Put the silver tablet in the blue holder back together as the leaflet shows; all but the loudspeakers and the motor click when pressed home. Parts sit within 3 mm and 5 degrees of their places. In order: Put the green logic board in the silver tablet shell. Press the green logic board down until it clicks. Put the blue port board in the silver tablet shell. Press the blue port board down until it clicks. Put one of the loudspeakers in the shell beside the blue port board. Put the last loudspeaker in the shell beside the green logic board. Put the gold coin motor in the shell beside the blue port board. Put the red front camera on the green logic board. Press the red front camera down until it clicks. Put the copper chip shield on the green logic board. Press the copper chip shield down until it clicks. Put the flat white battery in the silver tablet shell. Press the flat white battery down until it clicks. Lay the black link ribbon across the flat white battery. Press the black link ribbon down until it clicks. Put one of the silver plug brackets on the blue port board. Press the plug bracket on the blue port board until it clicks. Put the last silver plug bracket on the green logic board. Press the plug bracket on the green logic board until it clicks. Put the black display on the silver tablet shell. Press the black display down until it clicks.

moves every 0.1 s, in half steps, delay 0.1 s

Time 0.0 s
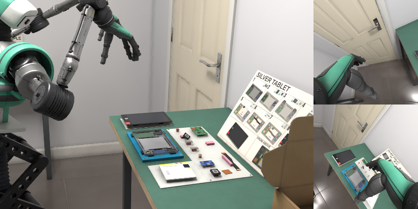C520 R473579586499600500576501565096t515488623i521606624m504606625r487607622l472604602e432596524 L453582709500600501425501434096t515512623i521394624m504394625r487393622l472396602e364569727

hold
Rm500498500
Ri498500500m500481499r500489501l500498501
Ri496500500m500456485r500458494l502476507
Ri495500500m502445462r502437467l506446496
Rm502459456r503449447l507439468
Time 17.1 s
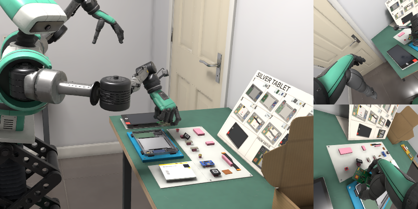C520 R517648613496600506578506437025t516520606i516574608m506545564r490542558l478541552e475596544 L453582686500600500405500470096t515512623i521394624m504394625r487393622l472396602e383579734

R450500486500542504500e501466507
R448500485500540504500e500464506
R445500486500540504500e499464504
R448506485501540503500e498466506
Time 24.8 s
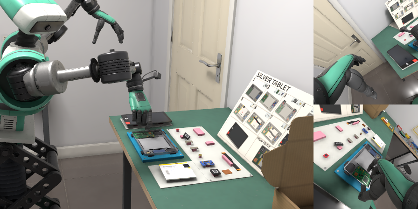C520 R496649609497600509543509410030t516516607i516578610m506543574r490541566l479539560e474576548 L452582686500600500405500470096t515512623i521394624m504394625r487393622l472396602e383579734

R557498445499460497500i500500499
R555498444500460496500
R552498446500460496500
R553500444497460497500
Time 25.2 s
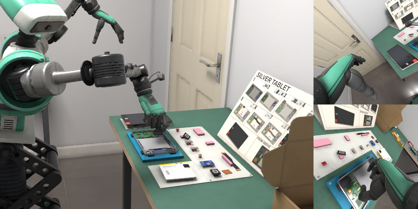C520 R506649599495600507563509423030t516516607i516578608m506543574r490541566l479539560e470576535 L453582686500600500405500470096t515512623i521394624m504394625r487393622l472396602e384579734

R555500444497460497500
R555500444500460496500
R554500446500460496500
R552500446499460497500
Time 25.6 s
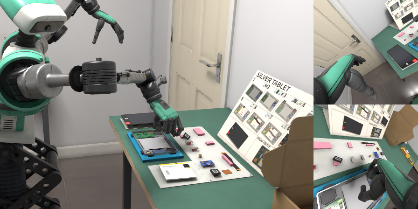C520 R519649587495600505585507447030t516516607i516578607m506543574r490541566l479539560e465578522 L453582686500600500405500470096t515512623i521394624m504394625r487393622l472396602e383579734

R552498446499460497500
R555498444500460496500e472510458
R555500444498460495500
R553500444498460495500
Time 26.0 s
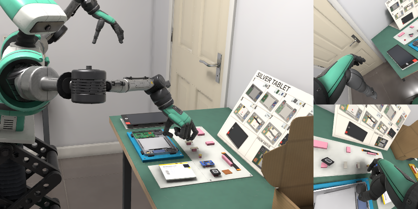C520 R529649576496600503596505473030t516516607i516578607m506543574r490541566l479539560e459581512 L453582686500600500405500470096t515512623i521394624m504394625r487393622l472396602e383579734

R552500446499460497500
R554498446499460497500
R554500446500460496500
R552506446500460496500
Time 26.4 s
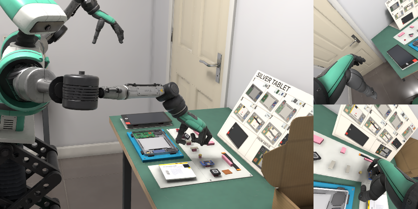C520 R539649566497600501600503498030t516516607i516578607m506543574r490541566l479539560e455584507 L453582685500600500405500470096t515512623i521394624m504394625r487393622l472396602e383579734

R550512447499462497500
R537522463499474497500e510506508
R520530482499486497500
R505524493499494497500
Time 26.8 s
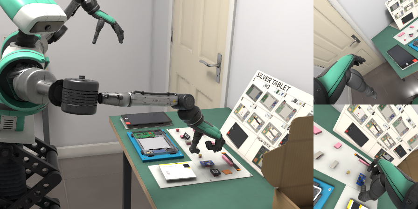C520 R550651554498600500597502525030t516516607i516578607m506543574r490541566l479539560e456586507 L453582685500600500405500470096t515512623i521394624m504394625r487393622l472396602e383579734

hold
hold
hold
R499506502
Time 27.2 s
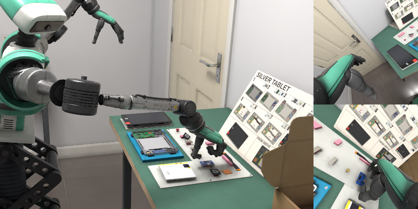C520 R551654554499600500596501528030t516516607i516578607m506543574r490541566l479539560e456587507 L453582686500600500405500470096t515512623i521394624m504394625r487393622l472396602e383579734

R499512502
R499522502
R500526500
R500522500
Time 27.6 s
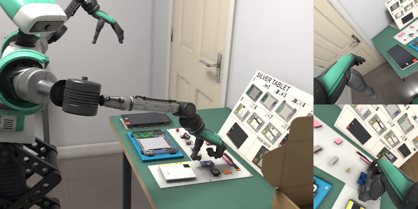C520 R551656554499600500596501528030t516516607i516578607m506543574r490541566l479539560e456587507 L453582686500600500405500470096t515512623i521394624m504394625r487393622l472396602e383579734

R500514500
R500508500
hold
hold
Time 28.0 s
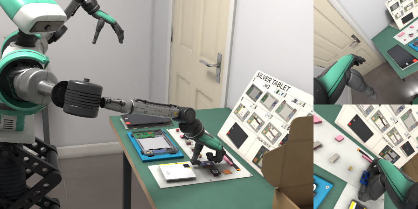C520 R551660554499600500596501528030t516516607i516578607m506543574r490541566l479539560e457588508 L453582686500600500405500470096t515512623i521394624m504394625r487393622l472396602e383579734

R500498500
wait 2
Rt500505499i500495500
hold
Ri501495500
Rt500501500i500499500
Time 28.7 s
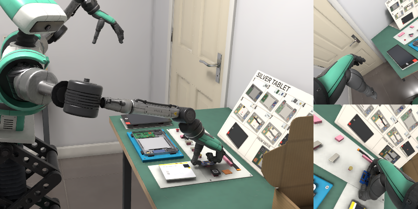C520 R551660554499600500596501528025t516519606i516574608m506543574r490541566l479539560e457588508 L453582686500600500405500470096t515512623i521394624m504394625r487393622l472396602e383579734

Ri500498499m500500499r500500499l500500499
Rt500503500i500497499m500500497r500500497l501500497
hold
Ri501496499m500500497r500500497l501500497
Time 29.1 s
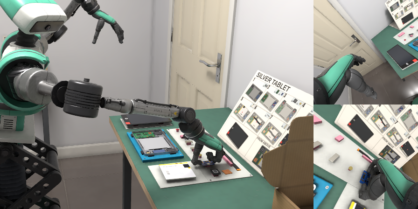C520 R551660554499600500596501528024t516520606i517573607m506543573r490541565l479539559e457588508 L453582686500600500405500470096t515512623i521394624m504394625r487393622l472396602e383579734

Rt501503499m500500497r500500497l500500498
Rt501504499m500500497l500500498
Rm500500497r499500497l500500498
R500490500
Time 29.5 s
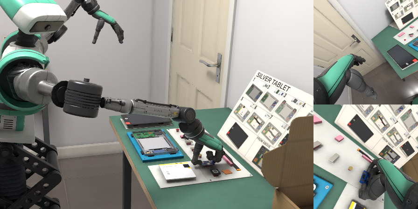C520 R551660554499600500596501528023t516520606i517573607m506543568r491540561l479539555e457588508 L453582686500600500405500470096t515512623i521394624m504394625r487393622l472396602e383579734

R498472499m500500497r500501498l500501498
R482456508
R453450520t500503500i500497500m500501498r500501499
R426460533t500502500r499501499l500501499
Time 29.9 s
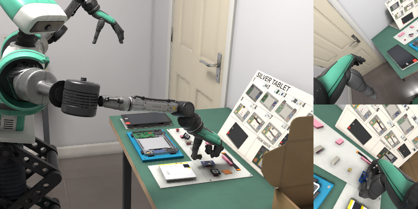C520 R549655555499600500596501528018t517524606i518569606m506543565r490541558l479540553e455587506 L453582686500600500405500470096t515512623i521394624m504394625r487393622l472396602e383579734

R426478533t500502501i500497502m500500509r500499508l500499507
R458496520t500503500i500497501
Rt500503501i500496501
R500502500t501504500i501495500
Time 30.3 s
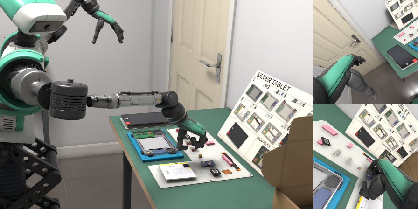C520 R537650560500600500596500528014t517526606i517566608m506543572r490540564l478539558e449587501 L452582686500600500405500470096t515512623i521394624m504394625r487393622l472396602e383579734

Ri501495500
Rt501503500i501495500
Rt500503500i500495500
Rt500498500i499505500
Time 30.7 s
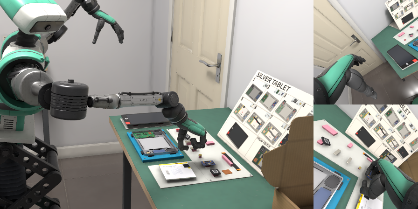C520 R537651560499600500596501528006t518531607i519560608m506544574r490540566l478539560e449587501 L453582686500600500405500470096t515512623i521394624m504394625r487393622l472396602e383579734

Rt499491501i498512500
Rt499486500i498517499
Rt497488501i498513500
Rt499493500
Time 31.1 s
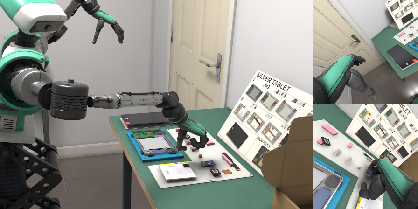C520 R538651560499600500596501528019t517523607i517570608m506544574r490540566l478539560e449587501 L453582686500600500405500470096t515512623i521394624m504394625r487393622l472396602e383579734

hold
hold
hold
R513500494500502500500
R529502486500504500500
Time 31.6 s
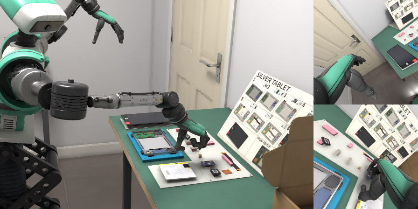C520 R538651560499600500596501528029t516516607i516578608m506544574r490540566l478539560e449587501 L453582686500600500405500470096t515512623i521394624m504394625r487393622l472396602e383579734

R555506477500506500500
R570510472500508500500
R559516476500508500500
R536516485499506497500
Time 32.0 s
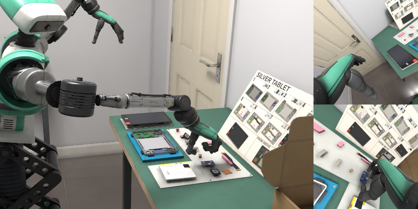C520 R549652555498600500597502523029t516516607i516578608m506544574r490540566l478539560e454587505 L453582686500600500405500470096t515512623i521394624m504394625r487393622l472396602e383579734

R514510493
R503502497
hold
hold
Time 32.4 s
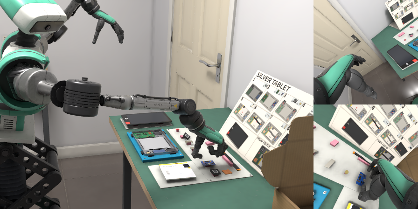C520 R552654554499600500598501522029t516516607i516578608m506544574r490540566l478539560e456588507 L453582686500600500405500470096t515512623i521394624m504394625r487393622l472396602e383579734

R500506500
R500514500
R500522500502498501500
R502526501
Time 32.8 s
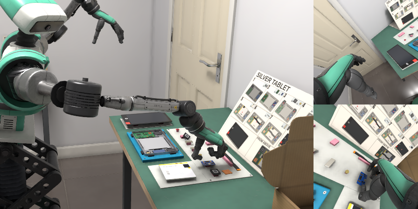C520 R552656554500600499598501522029t516516607i516578608m506544574r490540566l478539560e457588508 L453582686500600500405500470096t515512623i521394624m504394625r487393622l472396602e383579734

R502522501
R500516500
hold
R498502499
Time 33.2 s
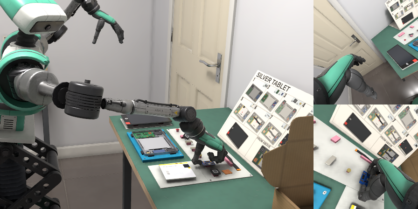C520 R552660554499600500597501523029t516516607i516578608m506544574r490540566l478539560e457589508 L453582686500600500405500470096t515512623i521394624m504394625r487393622l472396602e383579734

hold
hold
Rt500504499i500498499
Rt501506499i501496499
Ri501495500
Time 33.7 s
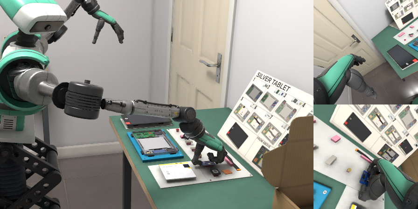C520 R552660554499600500597501523027t516518607i516577607m506544574r490540566l478539560e457589508 L453582686500600500405500470096t515512623i521394624m504394625r487393622l472396602e383579734

Ri500495501
Rt500499500i500499500
Rt499502499i500497498m500500498r500500497l501500498
R500502500m500500497
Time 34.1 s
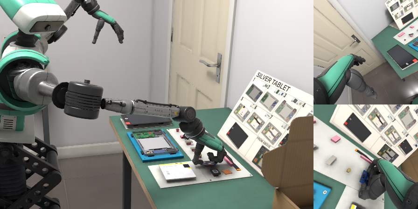C520 R552660554499600500597501523024t517520606i516574608m506544574r490540566l478539560e457589508 L453582686500600500405500470096t515512623i521394624m504394625r487393622l472396602e383579734

Rt500504499i500497499m500500497r500500497l501500497
Rm500500497r500500497
Rm500500497r500500497l500500498
Rm500500497r500500497l500500498
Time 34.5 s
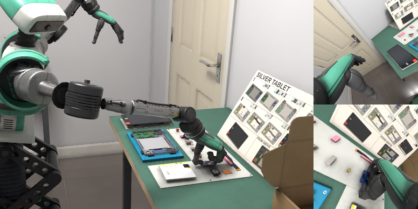C520 R552660554499600500597501523023t516520606i516574607m506544570r490540563l479539557e457589508 L453582686500600500405500470096t515512623i521394624m504394625r487393622l472396602e383579734

R500498500
R499482502m500500497r500501497l500501498
R494462504i501496499m500500497l500501498
R466450514500498500500l500501498e477482478
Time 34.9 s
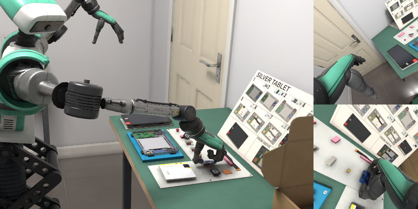C520 R552658554499600500597501523022t516522606i517573607m506544566r491541559l479540554e457589508 L453582686500600500405500470096t515512623i521394624m504394625r487393622l472396602e383579734

R436454526t500503500i500497500m500501499r499501499e466486467
R412472536500496500500m500501499r499501499l500501499e459494462
R419490534t501502501i500497501m500500509r500499508l500498507
R455498521t501502501i500496501m500499510
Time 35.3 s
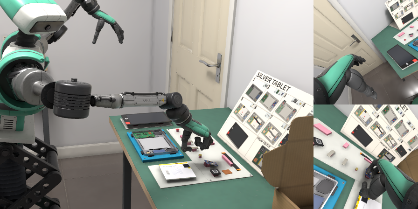C520 R539651560500600500597500524016t516525606i517569607m506545565r490542558l478541553e451587502 L453582686500600500405500470096t515512623i521394624m504394625r487393622l472396602e383579734

Rt501503501
R500500500t500503500i500496500
Rt500503500i500495500
Rt500503500
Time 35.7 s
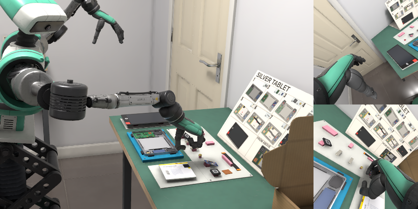C520 R536651561499600500597500525011t517529607i518564608m506543574r490540566l478539560e449587500 L453582686500600500405500470096t515512623i521394624m504394625r487393622l472396602e383579734

Rt500503500i500495500
Rt500497500i499505500
Rt500491500i499511500
Rt498486501i498516499
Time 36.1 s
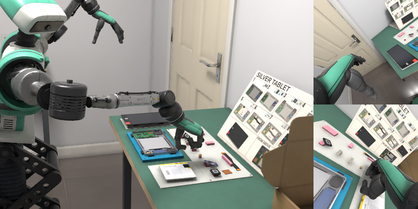C520 R535651561499600500597500525009t517529607i518563608m506544574r490540566l478539560e448587500 L453582686500600500405500470096t515512623i521394624m504394625r487393622l472396602e383579734

Rt498488502i499512500
Rt498494500
hold
Rt501500499
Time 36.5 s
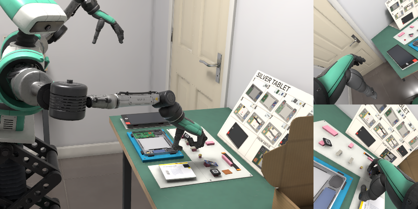C520 R535651561499600500597501525029t515517608i516578608m506544575r490540566l478539560e448587500 L453582686500600500405500470096t515512623i521394624m504394625r487393622l472396602e383579734

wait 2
R503500499498506499500t501506500i500495500
R505500498497514501500
R507500499497524503500i500495500
R510498497495532502500t499500499i500499499m500500499
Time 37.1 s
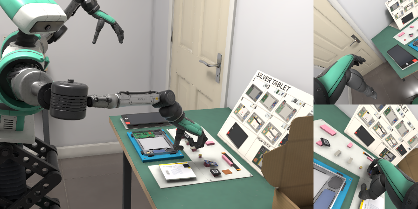C520 R536651561499600499598501521023t517521607i516574608m506544575r490540566l478539560e449587501 L453582685500600500405500470096t515512623i521394624m504394625r487393622l472396602e383579734

R512500496493536501500t500502499i501497499m500500497r500500498l501501498
R512500496492538503500t500501500i500498500m499500500r499500500l501500500
R512500496494538504500t500499500i500497500m500500501
R512500496494538504500t500499500i500500501r500500501l500500501
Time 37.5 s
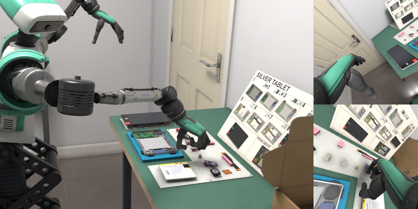C520 R538651560497600496600503496019t517523606i517571607m506544573r490540565l479539559e454586505 L453582686500600500405500470096t515512623i521394624m504394625r487393622l472396602e383579734

R512500496492536503500
R512500496492536503500t500501500i500501500e530486538
R512500496493536501500e529486540
R512500496493538501500
